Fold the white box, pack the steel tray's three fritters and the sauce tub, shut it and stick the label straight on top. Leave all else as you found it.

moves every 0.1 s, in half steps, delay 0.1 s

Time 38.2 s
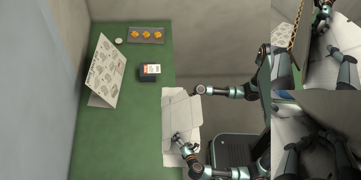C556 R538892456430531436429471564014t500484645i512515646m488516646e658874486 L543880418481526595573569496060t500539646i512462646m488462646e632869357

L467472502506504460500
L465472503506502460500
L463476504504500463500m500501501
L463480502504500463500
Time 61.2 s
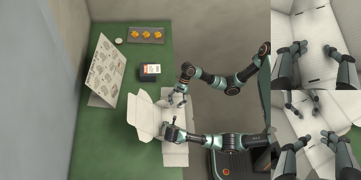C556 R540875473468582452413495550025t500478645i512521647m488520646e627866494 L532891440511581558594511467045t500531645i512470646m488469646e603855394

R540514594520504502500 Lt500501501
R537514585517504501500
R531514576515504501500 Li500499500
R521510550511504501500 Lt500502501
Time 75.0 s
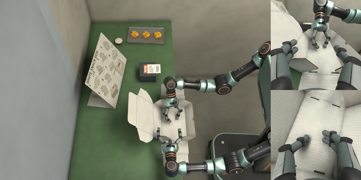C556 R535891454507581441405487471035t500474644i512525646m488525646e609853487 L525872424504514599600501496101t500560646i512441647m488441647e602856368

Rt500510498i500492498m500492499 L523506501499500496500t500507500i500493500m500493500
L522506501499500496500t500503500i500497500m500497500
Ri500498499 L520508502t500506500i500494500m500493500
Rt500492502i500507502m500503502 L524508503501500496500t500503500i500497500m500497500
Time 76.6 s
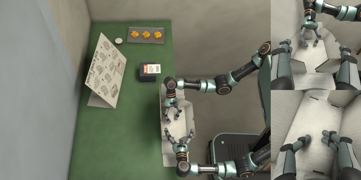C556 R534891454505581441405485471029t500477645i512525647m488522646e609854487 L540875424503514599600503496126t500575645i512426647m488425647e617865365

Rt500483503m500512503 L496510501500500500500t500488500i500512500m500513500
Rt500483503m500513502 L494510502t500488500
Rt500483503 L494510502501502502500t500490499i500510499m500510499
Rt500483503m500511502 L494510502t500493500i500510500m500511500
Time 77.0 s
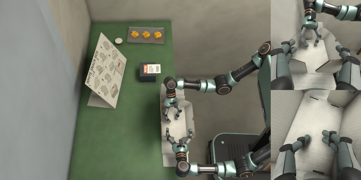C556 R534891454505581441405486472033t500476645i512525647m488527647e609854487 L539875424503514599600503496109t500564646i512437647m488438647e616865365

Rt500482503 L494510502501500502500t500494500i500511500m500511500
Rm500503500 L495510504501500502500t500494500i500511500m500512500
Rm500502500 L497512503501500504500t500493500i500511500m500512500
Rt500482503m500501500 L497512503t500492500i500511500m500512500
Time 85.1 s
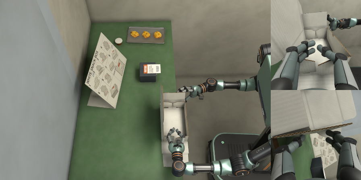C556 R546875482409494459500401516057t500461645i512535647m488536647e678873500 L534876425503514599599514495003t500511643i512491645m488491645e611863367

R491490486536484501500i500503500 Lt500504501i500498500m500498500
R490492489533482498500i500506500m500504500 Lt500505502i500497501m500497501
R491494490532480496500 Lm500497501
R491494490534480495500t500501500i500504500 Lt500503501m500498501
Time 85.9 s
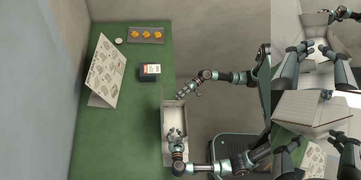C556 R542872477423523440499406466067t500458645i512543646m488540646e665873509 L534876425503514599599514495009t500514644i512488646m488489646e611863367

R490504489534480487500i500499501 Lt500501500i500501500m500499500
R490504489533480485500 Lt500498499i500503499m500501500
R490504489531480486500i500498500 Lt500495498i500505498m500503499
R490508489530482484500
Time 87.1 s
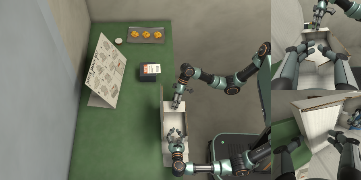C556 R536878472469582452496449414066t500458645i512542647m488540646e625865493 L534876425503514599599514495006t500513644i512490645m488490645e611863367

R491526497525492481500t500505500i500496500
R492526501520494485500i500497500 Lt500502500i500499500m500499500
R492522503515496489500t500505500i500494500m500495500 Lt500503501i500498501m500498500
R495520504512496492500i500494500 Lt500504501m500497500
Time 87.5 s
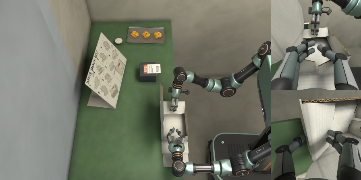C556 R535882472484593466496465406056t500464645i512539646m488536646e617859486 L534876425503514599599514495005t500513644i512490645m488491646e612863367

R497518505511498494500t500505500i500494500m500495500 Li500498501
R497516505509500495500t500505499i500494499m500494499 Lm500497501
R497514505507500496500t500505499i500494499m500494499 Lt500501500m500498501
R497514505506498498500t500504499m500494499 Lt500500499i500501500m500499501
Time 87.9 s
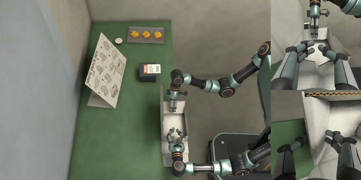C556 R534886472489596473496472404047t500469645i512534646m488532646e614857485 L534876425503514599599514495008t500515644i512489646m488490645e611863367

R497512505506500498500t500503500i500496500m500495500
R499512504506500498500t500503500i500496500m500495500 Li500501499
R499514503505498496500t500504500i500496500m500495500 Lt500500501i500501499m500500499
R501518502505498496500t500505499i500495500m500494500 Li500501499
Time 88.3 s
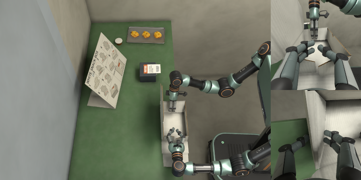C556 R533888473492597477496476403038t500474644i512529646m488528646e613857484 L534876425503514599599514495007t500513643i512489646m488490646e611863367

R500518500509500497500t500506499i500494500m500493500 Lt500499500i500502500m500501500
R502516499512500498500t500506498i500494499m500493499 Li500501500
R501510502508500499500t500507498i500494499m500492498 Lm500499500
Rt500508498i500494499m500493498 Lt500502500i500499500m500498500
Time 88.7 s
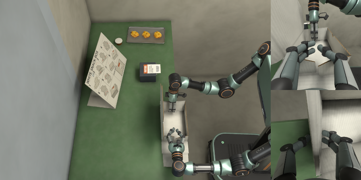C556 R533891474494598483496483402027t500479644i512523646m488522646e613856482 L534876425503514599599514495004t500512643i512491645m488491645e612863367

R501504502i500495499m500494499 Lt500503501i500498501m500497501
Rt500508498i500495499m500494499 Lt500504501
R502500499498500501500t500508498i500495499m500494499 Lt500502501i500499500m500498501
R502500499494500500500t500509498i500494499m500494499
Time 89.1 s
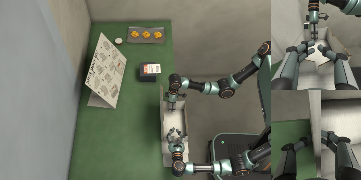C556 R533891475494599485496485401017t500483643i512518645m488517645e613856482 L534876426503514599599514495007t500514644i512489646m488490645e611863367

R500500500490500501500t500510497m500493498
R500500500485498501500t500511497i500494499m500493498
R500498500484498501500t500511496i500494498m500492498
R500498500482498502500t500512496i500493498m500492498
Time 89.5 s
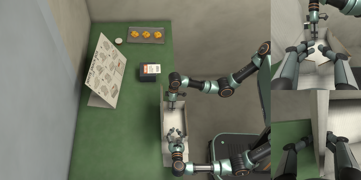C556 R534891476494598479497479402010t500486643i512513644m488513644e613857485 L534876426503514599599514495007t500514644i512489645m488490645e611863367

R501498502482500502500t500512496i500493498m500491498
R501500504479500501500t500513495i500493498m500491497
R502500506481498500500t500513495i500491497m500489496
R502500506484498501500t500514494i500489496m500487495
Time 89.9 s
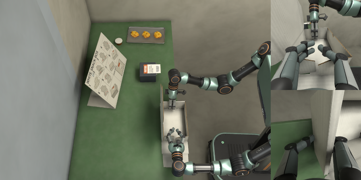C556 R534891476494595469497468405005t500489643i512512644m488511645e614858491 L534876425503514599599514495007t500514644i512489645m488490645e611863367

R502500506484500501500t500512495m500488495
R500500506485500501500
R499500504t500514493i500486494m500485493
R499498503496500501500t500517492i500484493m500483492
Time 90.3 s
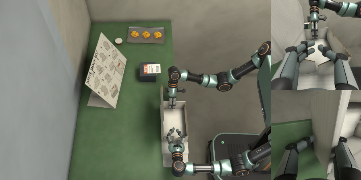C556 R534891477494590457498456410005t500490643i512512645m488512646e614858496 L534876425503514599599514495007t500514644i512489645m488490645e612863367

Rt500518491
R501498502m500482492
Rt500519490i500483492m500482491
hold
R501498502497500503500t500517492i500485493m500484492
R503504501498500513500t500513494i500487494m500486494
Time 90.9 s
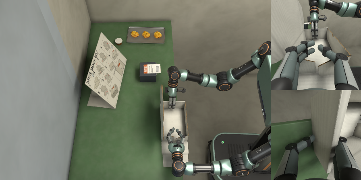C556 R534891477494590457498456410004t500490643i512512645m488512646e614858497 L534876425503514599599514495007t500514644i512489645m488490645e612863367

R504510501501500527500t500511496i500489496m500488495
R509516501502500533500t500509497i500491496m500490496
R509524501503500535500t500507498
R509530501503500535500i500492497m500491496
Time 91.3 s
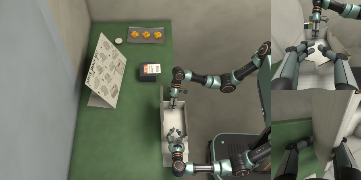C556 R534891477480589459504459409005t500490643i512512645m488512646e621863495 L534876425503514599599514495007t500514644i512489645m488490646e611863367

R511536501502500533500t500508497i500493499m500492497
R511542501503498535500t500507497i500494499m500493497
R511544503502496533500
R511546503499494523500m500494497
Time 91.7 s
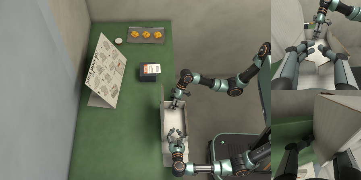C556 R534892476460584464511465407007t500488644i512514645m488511646e632868491 L535876425503514599599514495007t500514644i512489645m488490646e611862367

R509546503496494514500
hold
Lm500499500
R508546504
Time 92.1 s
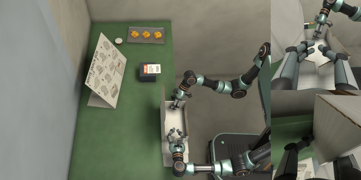C556 R534892476453582466512468406008t500488644i512515645m488511646e636870489 L535876425503514599599515495008t500514644i512489645m488490646e612863367

hold
R508546506495490510500 Lm500499500
R510548505496490520500
R512552504497492528500 Lt500499500i500501500
R512552504496492525500
Lt500501501i500497501m500494502
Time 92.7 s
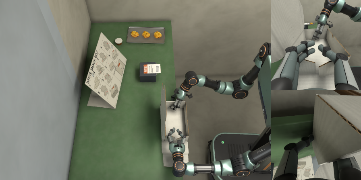C556 R534891476449580467513469406008t500487644i512515645m488511646e639871488 L535876425503514599599515495008t500514644i512489645m488491645e612863367

Lm500493502
R495508504500500500500 L495506504499500498500t500501501m500492503
hold
Rt500508497i500496499 Lm500494501
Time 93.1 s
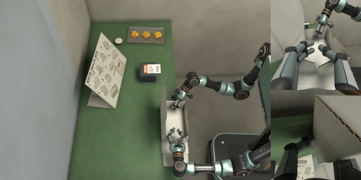C556 R535891477449581471510471405007t500488644i512513645m488511646e638870486 L535876425503515599599516495011t500515645i512487646m488488646e612863367

Ri500498500
Lm500498500
R505518503494492508500 L501508502
R509550503490486516500 L500516500501502497500m500500501
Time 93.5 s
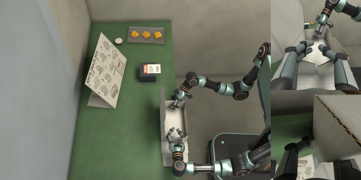C556 R533891477447579470511471405006t500487644i512511645m488511646e639871486 L535876425503514599599515495013t500515645i512487646m488483647e612863367

R515572506490482520500i500496499m500495498 L500524500501502496500
R515576508492484513500 Lm500500501
R513578508 Lm500500499
R491510505500500500500 L492508507499500498500m500501499
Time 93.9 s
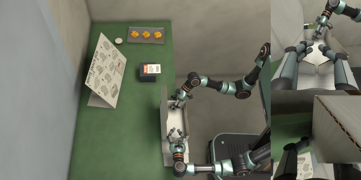C556 R534891476443575467516470406010t500485644i512515645m488509645e641871489 L536876424503513599599516494013t500515645i512487646m488484648e611862367

L494504506
R492508501492492515500
R505506503 Lm500501500
hold
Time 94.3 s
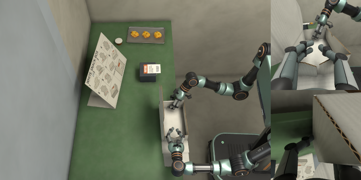C556 R532891477445578470512471405006t500487644i512511644m488511646e640871487 L534876426504514599599516494012t500515645i512487646m488485647e611863367

hold
Rt500505499i500499500m500497499 L500510500
R504508499t500501500i500499500m500499500 L501512502
R504506499495494504500t500499500i500501500m500502500 L501512502
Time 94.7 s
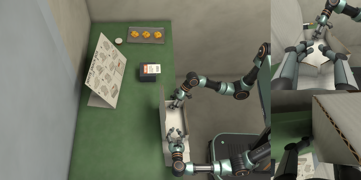C556 R532891477444576469513471405007t500487644i512511644m488511646e640871488 L534876425503513599599516494011t500515645i512487646m488487647e612863367

R503506497t500498500i500503500m500503500
Rt500499499i500503500 Lm500499500
hold
Ri500501500
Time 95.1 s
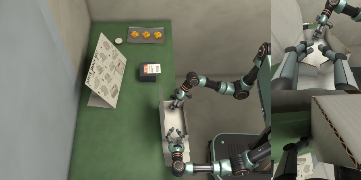C556 R533891476444576467515470406014t500483645i512514645m488513646e641871488 L534876426503514599599516494011t500514645i512487646m488486647e611863367

Rm500501500
Lt500502500
hold
R501502502500498500500t500500499i500502500m500502500 Lt500502501
R499484509499492492500
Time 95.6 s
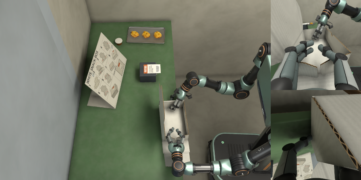C556 R533891476444576466515469406016t500482644i512515645m488515646e641871489 L534876426504514599599515494011t500514645i512487646m488486647e611863367

R494464515498486482500 Lt500502501
R496446514497486472500
R504440505495490466500t500496502i500504502m500502501
R508438499492496465500t500500501i500501501m500498500
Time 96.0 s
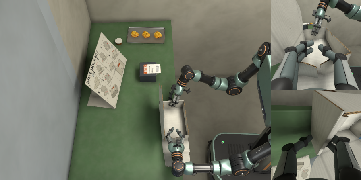C556 R532883478459583461518465408018t500482644i512517645m488517646e630868494 L534876426504514599599515494012t500515646i512487646m488486647e611863367

R508440499491498467500t500505499i500497500m500494498
R506462500495500478500t500514495i500489497m500488496 Lt500502500
R504486501t500503501i500497501m500498501
R502498499499500498500t500497502i500501501m500503501
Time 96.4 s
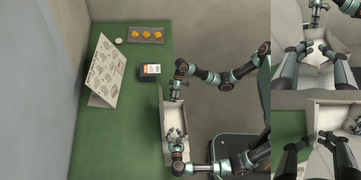C556 R534873478476587457511458410005t500489642i512513645m488509644e618861497 L534876426504514599599515494012t500515645i512487646m488486647e611862367

R503498501t500500501i500499500m500499500
R501498502497500499500t500500501i500498501m500499501
R501502502t500502500i500498500m500498500
R500508500t500510496i500492497m500492497
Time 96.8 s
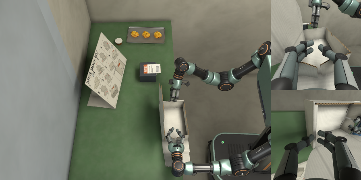C556 R534872478477587456511457410007t500487645i512513646m488511646e617860498 L534876426504514599599515494012t500515645i512487646m488486647e611862367

R501514497502500499500t500503501i500496501m500496501
R501512497t500501502i500498501 Lt500503501
R502508499t500500503i500499502m500499502
Rt500502501i500502500m500497500
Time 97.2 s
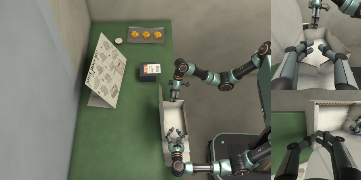C556 R534874478477587456511458410000t500492645i512509646m488507647e617860498 L534876426504514599599515494012t500515645i512487646m488486647e611862367

Rt500503498i500496498m500496498
hold
R502510499t500503498i500494498m500496498
R502516499i500494499
R502522499 Lt500502500
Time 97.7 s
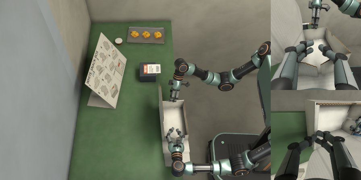C556 R534874478477587457511458410000t500494644i512509646m488504646e617861498 L534876426504514599599515494012t500516646i512487646m488486647e611862367

R502526499499500498500t500502500m500496499
R502532499
R502536499 Lt500502501
hold
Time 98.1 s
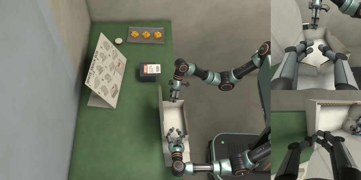C556 R534875479476587456511457410000t500496643i512511648m488505647e618861498 L534876426504514599599515494012t500515645i512487646m488485647e611862367

R503534497 Lm500501500
hold
hold
R503536497 L501508510502502499500t500504500i500498500m500499500
R503540495 L502506518t500505500
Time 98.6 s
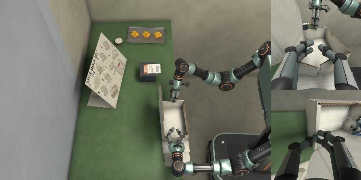C556 R534875479476586456512457410000t500497642i512512648m488506647e618861499 L534876426504514599599515494012t500515646i512487646m488486647e611862367

R503542495 L501492515499498498500
R503544497 L501476502499492498500
R503544497 L506466485501486497500t500500501
L512470473501480496500t500498500
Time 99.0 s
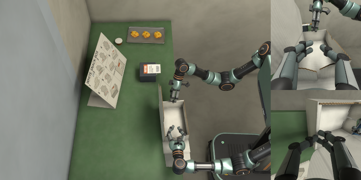C556 R534875479475586455512457410000t500498642i512513648m488507647e618861499 L535872427501514599599514497018t500520646i512485646m488485647e612863368

L521478461502474493500t500497500
R504546494 L526486451504470494500
L532500445506470494500
L535514446509470495500t500502500i500497501m500498500
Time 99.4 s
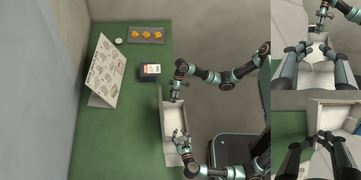C556 R534875479475586455512457410000t500498641i512514648m488508647e618861499 L540867418482513598598510516015t500517646i512485646m488485647e626868358

L537528452513466494500
L539536460513466494500i500498500m500498500
L542542467513466494500
L544546475513464494500
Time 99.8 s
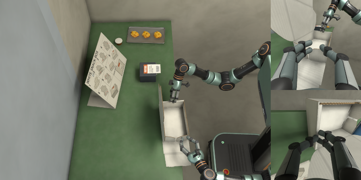C556 R534875479475586455512457410000t500499641i512514648m488508647e618861499 L549872408460507591592504540019t500519646i512482647m488483647e647868346

R504546494 L541548484513464494500
L541548491513466494500t500503500i500497500m500497500
L538550494512466492500
L535550497510466492500i500497500m500497500
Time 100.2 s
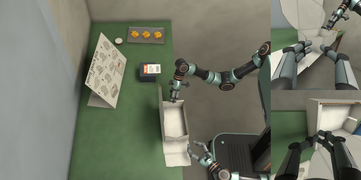C556 R534875479475586455512457410000t500499641i512514649m488508647e618861499 L557880405440501580580496560021t500520646i512482647m488482647e668866346

L529552499510464491500
L523552499509466489500
L514552497509466489500
L504550499509466489500
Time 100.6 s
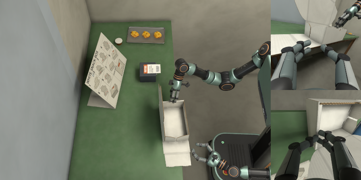C556 R534875479475586455512457410000t500499641i512514649m488508647e618861499 L564892404420501560559485579026t500522646i512479647m488479647e683866357

L491550499509468489500
L481546500507472489500
L483530499504482492500
hold
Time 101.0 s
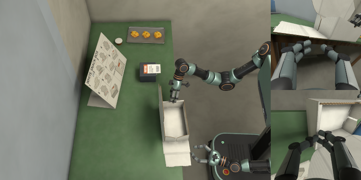C556 R534875479475586455512457410000t500499641i512514649m488508647e618861499 L562901403409504541539476589026t500522646i512479647m488479647e687866371

hold
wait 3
R503546497 L496506499
hold
hold
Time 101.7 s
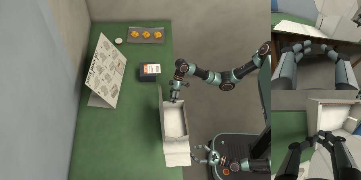C556 R534875479475586455512457411000t500499641i512514649m488508647e619861499 L562901403409505540538476589026t500522646i512479647m488479647e687867373

L496504499
hold
L492504501
L472504509502496499500
L453504518502492499500
R503548497 L447500520494490502500
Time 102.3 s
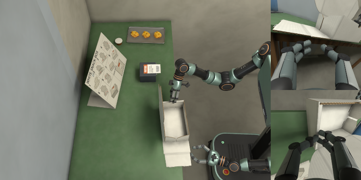C556 R534875479475586455512457411000t500499641i512515649m488508647e619861499 L561901402408505540538476589026t500522646i512479647m488479647e685867374

L458496514485492505500
L475490506475494508500
L487486500468496511500
L493484498464496512500
